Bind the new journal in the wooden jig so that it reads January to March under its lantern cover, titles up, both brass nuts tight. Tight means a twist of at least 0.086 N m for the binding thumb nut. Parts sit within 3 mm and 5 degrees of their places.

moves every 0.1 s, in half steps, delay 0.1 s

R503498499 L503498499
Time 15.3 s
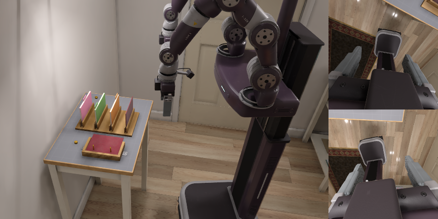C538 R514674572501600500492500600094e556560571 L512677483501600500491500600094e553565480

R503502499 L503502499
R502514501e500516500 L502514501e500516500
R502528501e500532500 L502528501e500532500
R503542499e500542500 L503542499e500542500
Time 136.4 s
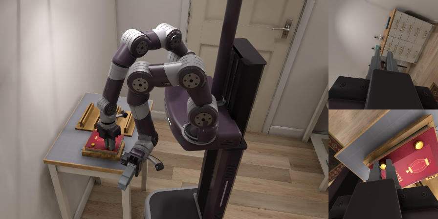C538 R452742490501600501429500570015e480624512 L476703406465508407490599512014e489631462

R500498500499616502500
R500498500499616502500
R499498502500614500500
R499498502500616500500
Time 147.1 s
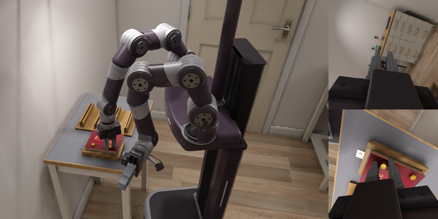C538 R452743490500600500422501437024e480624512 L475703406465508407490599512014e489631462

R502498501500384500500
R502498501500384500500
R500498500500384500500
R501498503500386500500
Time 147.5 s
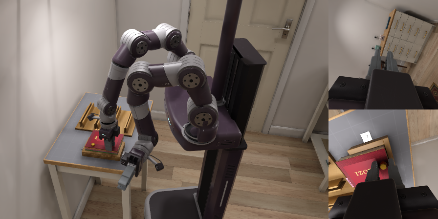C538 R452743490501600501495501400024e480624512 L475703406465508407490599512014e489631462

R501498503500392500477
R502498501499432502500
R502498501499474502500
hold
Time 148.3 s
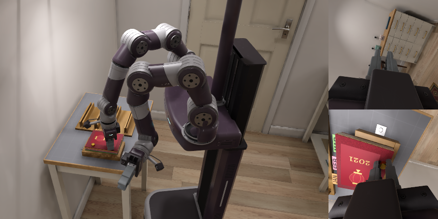C538 R452743490500600501514501401015e480624512 L475703406465508407490599512014e489631462

R502498501500614500500
R502500501500616500500
R502500501500616500500
R502498501499614502500
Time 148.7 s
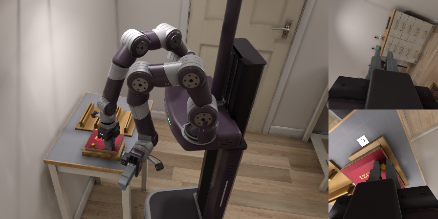C538 R452743490500600501436501423015e480625512 L476703406465508407490599512014e489631462

R502498501499614502500
R502500501500614500500
R500500500498614499500
R500498500497616501500
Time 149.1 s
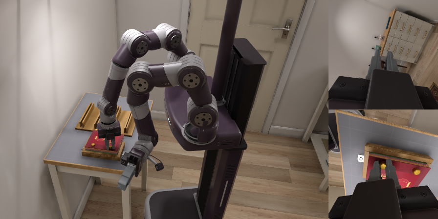C538 R452743490500600501400500495015e480625512 L476703406465508407490599512014e489631462

R500500500499616502500
R502500501500614500500
R502498501500614500500
R502498501500614500500
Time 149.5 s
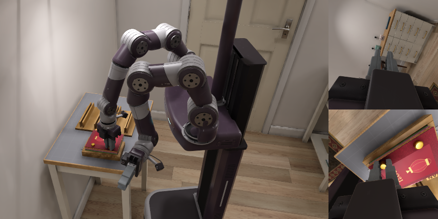C538 R452743490500600501429500570015e480625512 L476703406465508407490599512014e489631462

R502498501500616500500
R501498503499616502500
R499500502499614502500
R499500502500614500500
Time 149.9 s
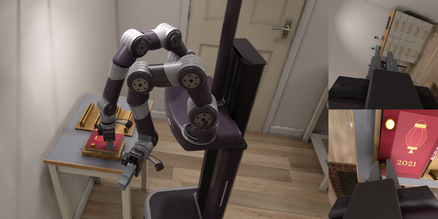C538 R453743490500600501504499600015e480625512 L476703406465508407490599512014e489631462

R499498502500614500500
R499498502500614500500
R499500502499616502500
R500500500499616502500
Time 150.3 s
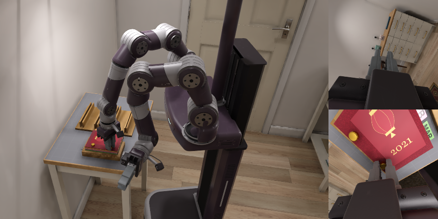C538 R452743490501600501577499564015e480625512 L476703406465508407490599512014e489631462

R502498501499616502500
R502498501499614502500
R502500501499614502500
R501498503499616502500
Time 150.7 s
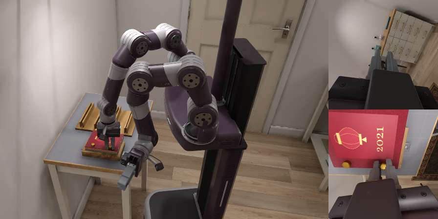C538 R452743490500600500599500487015e480625512 L475703406465508407490599512014e489631462

R501498503500608500510
R502498501500568500509
R500498500499526502500
hold
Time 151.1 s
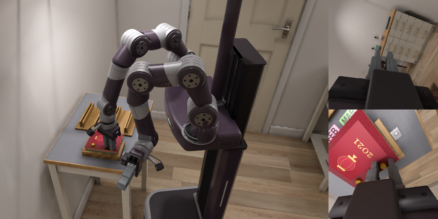C538 R452743490500600500579500439024e480625512 L475703406465508407490599512014e489631462

R501500503500492500500
R502500501502454501500
R502498501502412501500
R502498501500388500500
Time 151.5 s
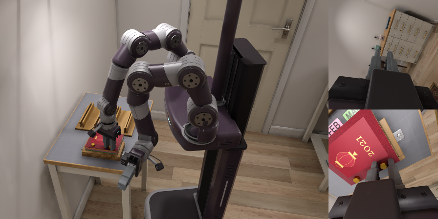C538 R452743490500600501594500467024e480625512 L475703406465508407490599512014e489631462

R501498503500384500500
R501498503500384500500
R502498501500384500500
R502498501501384498500
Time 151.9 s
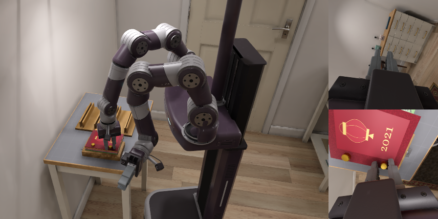C538 R452743490500600500588500548024e480625512 L475703406465508407490599512014e489631462

R502498501501386498500
R501498503500386500500
R501500503500386500500
R502500501500384500500
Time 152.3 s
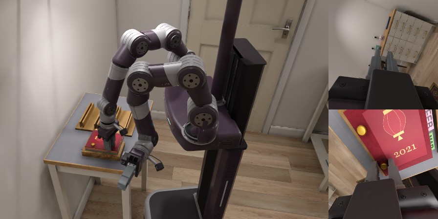C538 R452743490500600501524499597024e480625512 L475703406465508407490599512014e489631462

R502498501500384500500
R502498501500384500500
R501498503500386500500
R502498501500386500500
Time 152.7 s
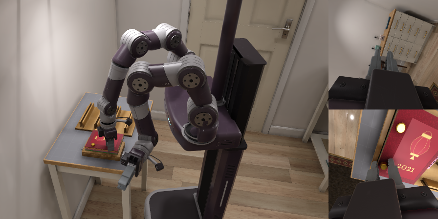C538 R452743490500600500444500583024e480625512 L476703406465508407490599512014e489631462

R502498501500386500500
R502498501500384500500
R501498503502384501500
R501498503502384501500
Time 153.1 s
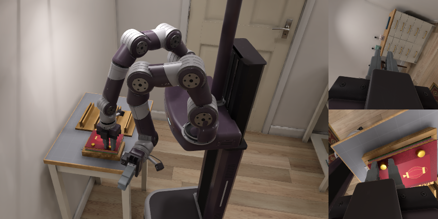C538 R452743490500600500401500514024e480625512 L475703406465508407490599512014e489631462

R502498501500384500500
R502500501500386500500
R502500501500386500500
R502498501500384500500
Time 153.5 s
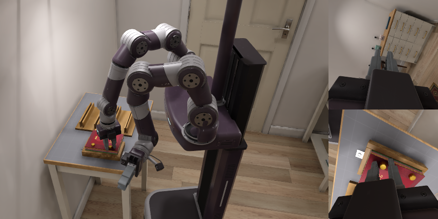C538 R452743490500600501423501436024e480625512 L475703406465508407490599512014e489631462

R501498503500386500500
R501498503500386500500
R502498501500386500500
R502498501500384500500
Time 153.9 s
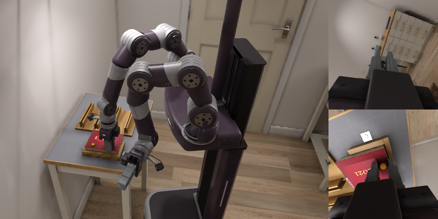C538 R452743490500600501495501400024e480625512 L475703406465508407490599512014e489631462

R502498501500392500477
R501498503500432500500
R501498503498474499500
hold
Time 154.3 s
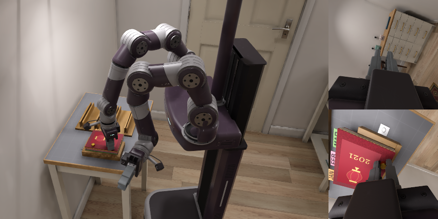C538 R452743490500600501545501411015e480624512 L476703406465508407490599512014e489631462

hold
hold
hold
hold
R502500501500546500500
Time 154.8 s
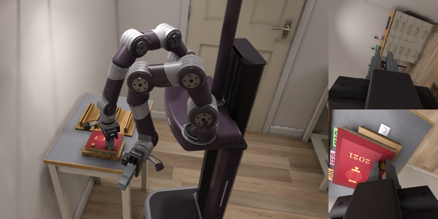C538 R452743490500600501545500411015e480624512 L476703406465508407490599512014e489631462

R502500501499590502500
R502500501499610502500
R502500501500612500500
R502500501500612500500
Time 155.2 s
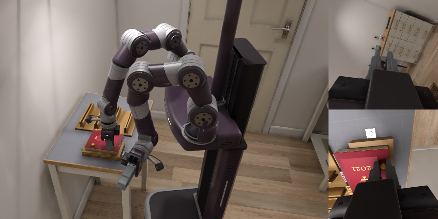C538 R452743490500600501475501403015e480624512 L476703406465508407490599512014e489631462

R502500501500612500500
R503500499500612500500
R503500499500612500500
R501500498500612500500
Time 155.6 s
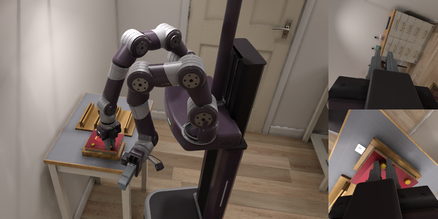C538 R452743490500600501413501451015e480625512 L475703406465508407490599512014e489631462

R500500500499612502500
R500500500499610502500
R502500501499612502500
R500500500497612501500
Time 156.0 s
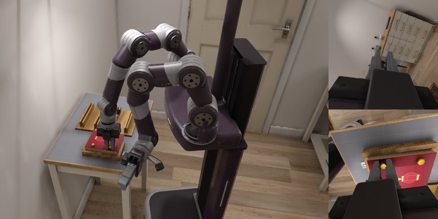C538 R452743490500600501404500529015e480625512 L476703406465508407490599512014e489631462

R500500500497612501500
R500500500500612500500
R500498500500612500500
R500500500499612502500
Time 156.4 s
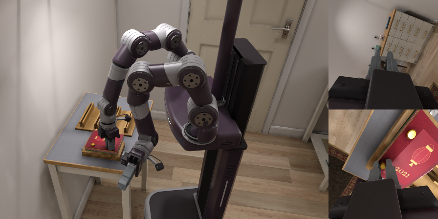C538 R453743490501600501455499589015e480625512 L476703406465508407490599512014e489631462

R500500500499612502500
R500498500499612502500
R500498500499612502500
R500500500499612502500
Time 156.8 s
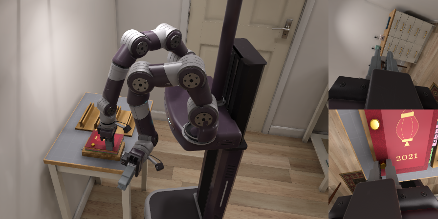C538 R453743490501600501534499594015e480625512 L475703406465508407490599512014e489631462

R500500500499608502500
R500498500499590502500
R500498500499568502500
R502498501499556502500
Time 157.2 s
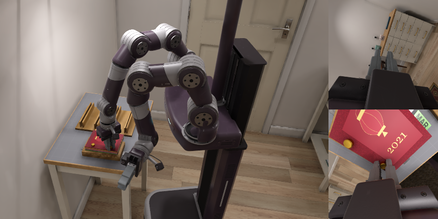C538 R452743490501600501584499554015e480625512 L475703406465508407490599512014e489631462

R502498501499554502500
R502498501499554502500
R502498501499554502500
R502498501499554502500
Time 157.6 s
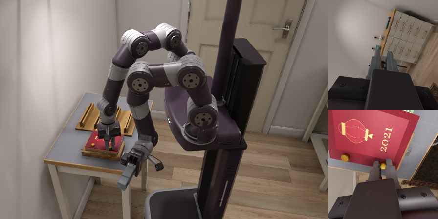C538 R452743490500600501598500517015e480625512 L475703406465508407490599512014e489631462

R502498501500552500500
R502498501498540499500
R502498501498526499500
R501498503500520500500
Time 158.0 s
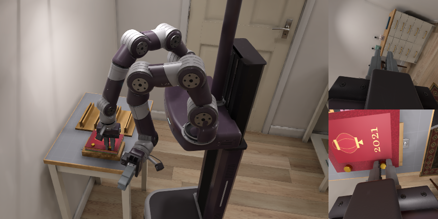C538 R452743490500600500599500488015e480625512 L475703406465508407490599512014e489631462

R501498503500518500500
R501498503500518500500
R502498501500498500500
hold
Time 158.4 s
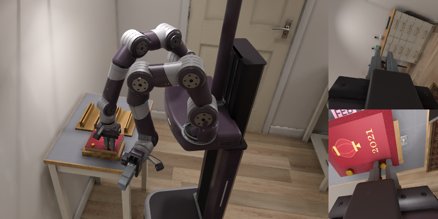C538 R452743490501600500598500480015e480625512 L476703406465508407490599512014e489631462

hold
hold
hold
R501498503500538500500
R501498503500572500500
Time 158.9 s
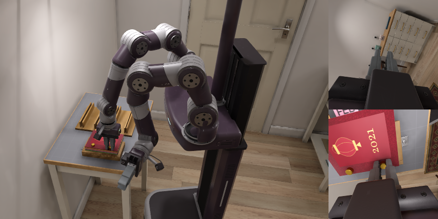C538 R452743490501600500596499473015e480625512 L475703406465508407490599512014e489631462

R502498501500572500500
R502498501500550500500
R502498501500526500500
hold
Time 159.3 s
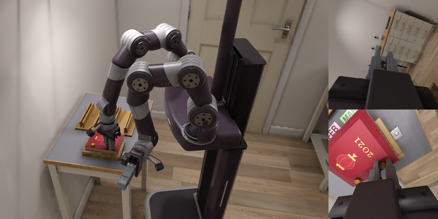C538 R452743490501600500580500440015e480625512 L475703406465508407490599512014e489631462

hold
R502498501500502500519
hold
hold
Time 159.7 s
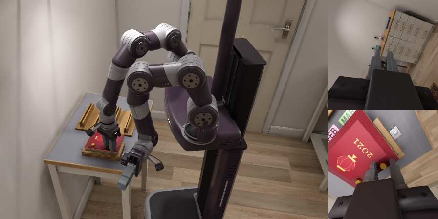C538 R452743490501600500579500439034e480625512 L476703406465508407490599512014e489631462

hold
R502494501
R504474501
R505450504500500500523
R510430508
